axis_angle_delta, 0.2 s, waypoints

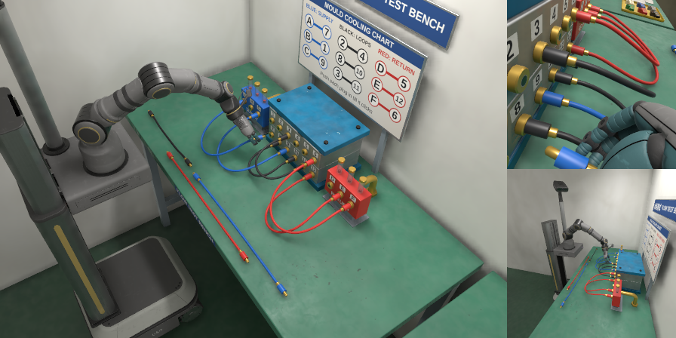R 574 -132 85, 49 4 -87, -24 -95 -18, 11, tips 14 29 104, 20 53 105, 5 51 105. Base. Camera -97 -1159 1190, 38 58 -72, 84 -54 0

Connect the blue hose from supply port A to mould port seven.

position: 2.3 1.2 -2.4; rotation: 0.23 -0.04 0.97 5.7; gripper: 0.0; thumb: 0.3 1.7 -0.6; index: -0.2 -1.1 -0.4; middle: 0.0 -0.6 -0.2
base: 0.0 -0.1 0.0
